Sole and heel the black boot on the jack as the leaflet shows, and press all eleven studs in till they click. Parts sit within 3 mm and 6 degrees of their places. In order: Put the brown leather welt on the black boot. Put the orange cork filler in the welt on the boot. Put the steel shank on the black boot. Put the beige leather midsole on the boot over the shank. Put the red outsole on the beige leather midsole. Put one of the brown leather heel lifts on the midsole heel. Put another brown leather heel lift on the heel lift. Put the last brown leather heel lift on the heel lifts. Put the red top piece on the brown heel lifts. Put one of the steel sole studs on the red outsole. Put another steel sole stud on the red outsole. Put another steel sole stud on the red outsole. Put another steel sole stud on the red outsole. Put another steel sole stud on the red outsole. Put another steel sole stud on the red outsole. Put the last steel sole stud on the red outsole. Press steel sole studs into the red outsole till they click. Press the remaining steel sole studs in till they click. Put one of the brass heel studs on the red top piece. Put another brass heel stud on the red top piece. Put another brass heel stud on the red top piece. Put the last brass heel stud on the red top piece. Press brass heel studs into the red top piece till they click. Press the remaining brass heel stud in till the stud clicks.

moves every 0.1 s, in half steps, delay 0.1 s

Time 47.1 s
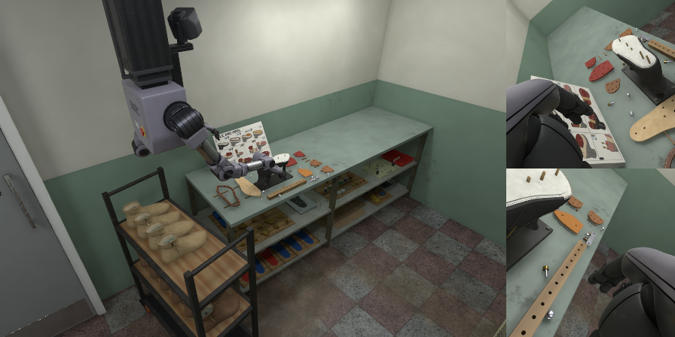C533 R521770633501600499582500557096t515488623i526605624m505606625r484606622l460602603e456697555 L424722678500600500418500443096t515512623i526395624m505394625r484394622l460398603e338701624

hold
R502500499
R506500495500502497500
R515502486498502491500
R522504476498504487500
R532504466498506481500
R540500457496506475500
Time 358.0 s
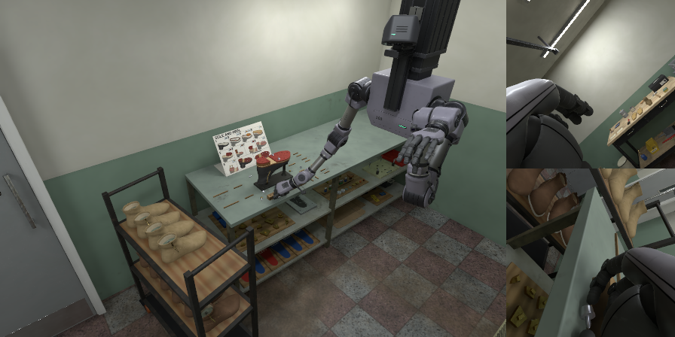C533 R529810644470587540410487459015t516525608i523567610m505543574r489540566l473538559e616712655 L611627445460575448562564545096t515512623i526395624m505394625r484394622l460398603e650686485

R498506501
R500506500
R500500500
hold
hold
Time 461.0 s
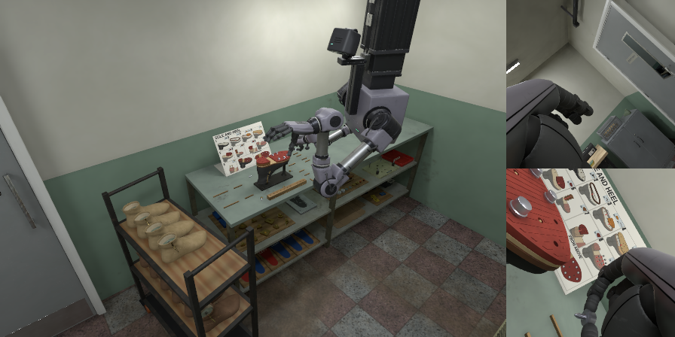C533 R563766723496591542413476544003t515532608i522556610m505544565r488542558l472540553e664705707 L519643509439575474576564508096t515512623i526395624m505394625r484394622l460398603e572701524

R473458478534484495500t501504499
R473464478535486493500t501503499i500497498m500500501r500500501l500500501
R473470478535486493500m500500502
R471478479534484495500m500500503r500500502l500499502
R473484481534484495500
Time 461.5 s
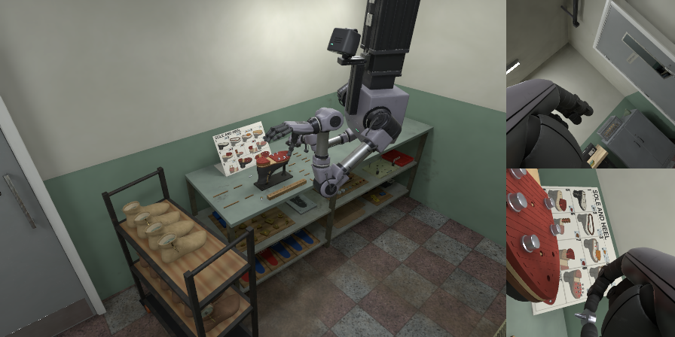C533 R556756718493574567407470523004t515532608i522556610m505544566r488542559l472539553e662715693 L519643508439575474576564508096t515512623i526395624m505394625r484394622l460398603e572701524

R475490481534484495500
R474494479534484495500
R475498481531486494500
R478502484529486495500
R483516488522488496500
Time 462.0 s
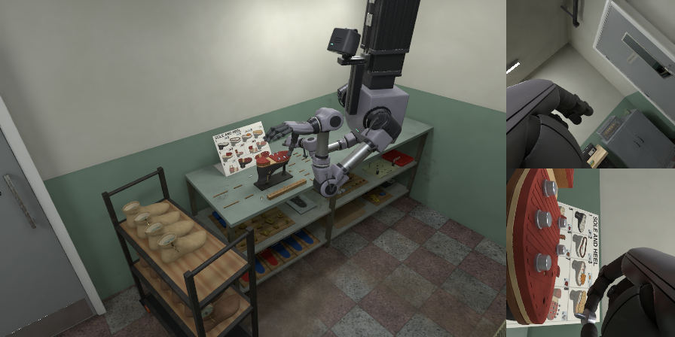C533 R548753713485550586404472500004t515532608i522556610m505544568r488542560l473539554e658722682 L519643508439575474576564508096t515512623i526395624m505394625r484394622l460398603e572701524

R490528493515492496500
R494530495509496498500
R496522498
R498512501
hold
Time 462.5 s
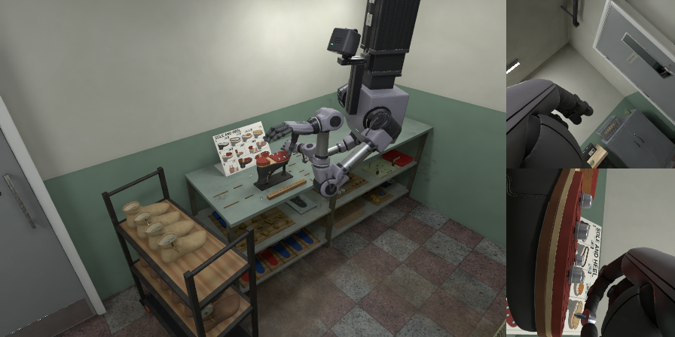C533 R547758712483543589404474494004t515532608i522556610m505544568r488542560l473539554e656723681 L519643508440575474576564508096t515512623i526395624m505394625r484394622l460398603e572701524

hold
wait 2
R501502502497500500500
R501504502
R498506501496500498500
R498506501496500498500
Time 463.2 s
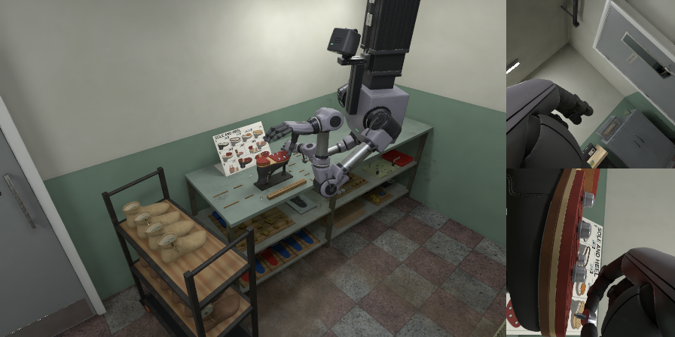C533 R547759712483545588404474494004t515532608i522556610m505544568r488542560l473539554e656723681 L519643509439575474576564508096t515512623i526395624m505394625r484394622l460398603e572701524

R498506501
hold
R500502500
R500502500
hold
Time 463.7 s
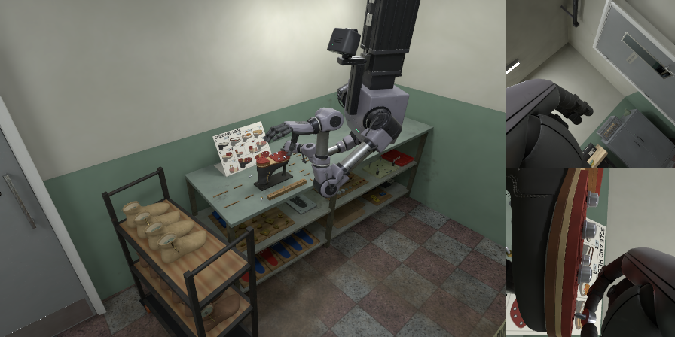C533 R547760712483546587403475495004t515532608i522556610m505544568r488542560l473539554e656723681 L519643509439575474576564508096t515512623i526395624m505394625r484394622l460398603e572701524

R500502500
R500502500
hold
R500502500
R500504500
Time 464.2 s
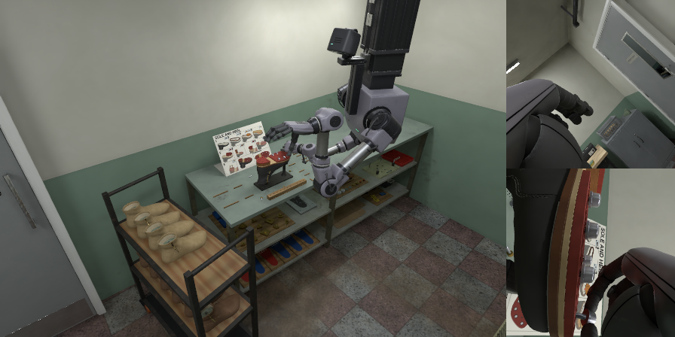C533 R547761712483546587403475495004t515532608i522556610m505544568r488542560l473539554e656723681 L519643509439575474576564508096t515512623i526395624m505394625r484394622l460398603e572701524

hold
R500502497
R502504496
R501504494
R501504494
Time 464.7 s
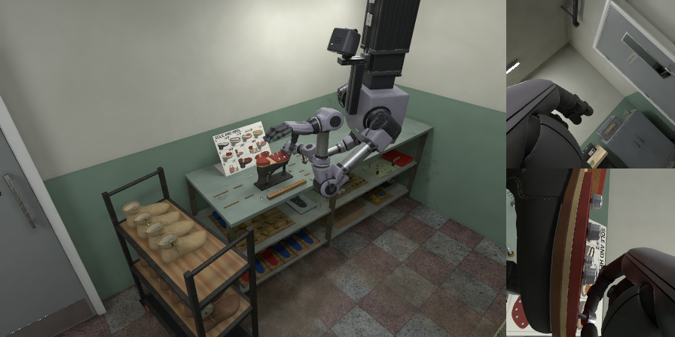C533 R547761712483546587403475495004t515532608i522556610m505544568r488542560l473539554e656723681 L519643509439575474576564508096t515512623i526395624m505394625r484394622l460398603e572701524

R501502494
hold
R500500500
hold
hold
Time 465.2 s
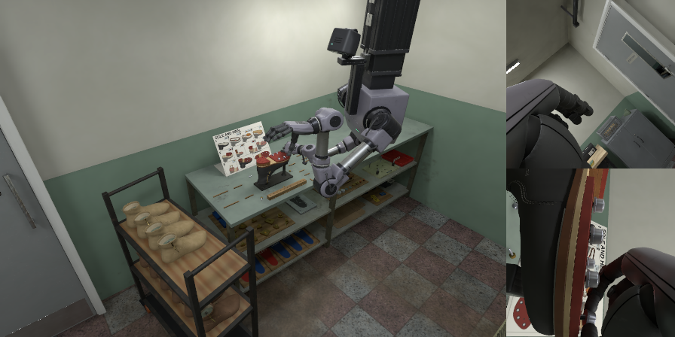C533 R547762711483546587403475495004t515532608i522556610m505544568r488542560l473539554e656723680 L519643509439575474576564508096t515512623i526395624m505394625r484394622l460398603e572701524

hold
hold
hold
R500494500
R500488500
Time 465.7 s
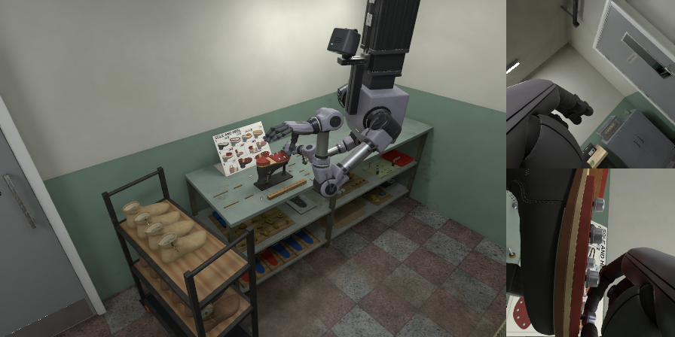C533 R547761711483546587403475495004t515532608i522556610m505544568r488542560l473539554e656723680 L519643509439575474576564508096t515512623i526395624m505394625r484394622l460398603e572701524

R502486499
R502486499
hold
hold
hold
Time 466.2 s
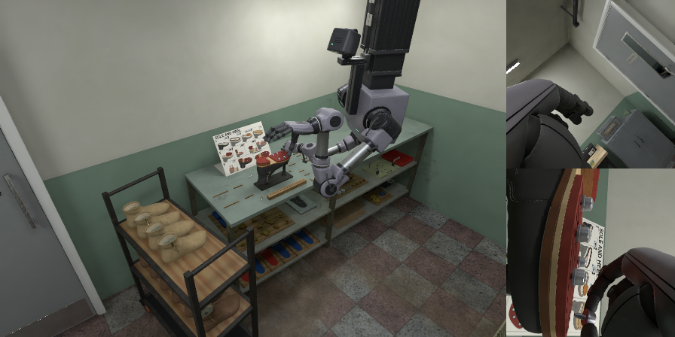C533 R547759711483546587403475495004t515532608i522556610m505544568r488542560l473539554e656723680 L519643509439575474576564508096t515512623i526395624m505394625r484394622l460398603e572701524

R498500501498500501500
R498500504496500501500
R498500504493500498500
R499502506490500497500
R498504504492500499500
R498504504494500499500
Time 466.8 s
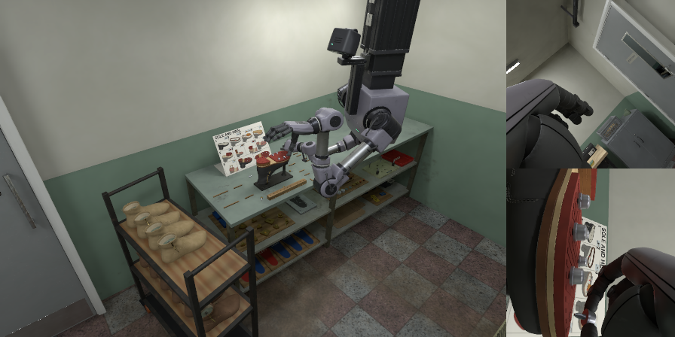C533 R546759712484551584403475496004t515532608i522556610m505544568r488542560l473539554e656723681 L519643508439575474576564508096t515512623i526395624m505394625r484394622l460398603e572701524

R497504502
R498502501
R501502502
hold
R500502500
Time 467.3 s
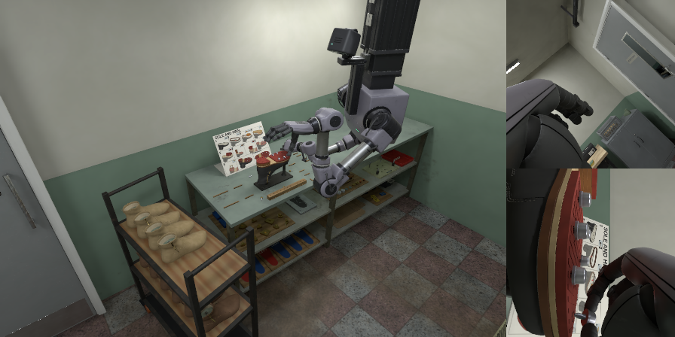C533 R546760713484552584403475497004t515532608i522556610m505544568r488542560l473539554e656723682 L519643509439575474576564508096t515512623i526395624m505394625r484394622l460398603e572701524

R500504500
hold
R500502500
R500502500
hold
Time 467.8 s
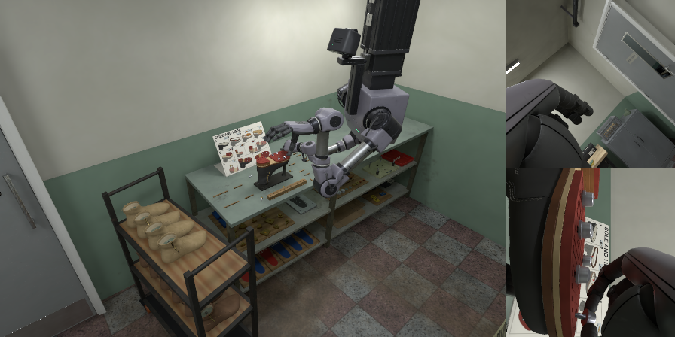C533 R546761713484552584403475497004t515532608i522556610m505544568r488542560l473539554e656723682 L519643509439575474576564508096t515512623i526395624m505394625r484394622l460398603e572701524

R500502500
R500502497
R501502494
R502502493
R501502494
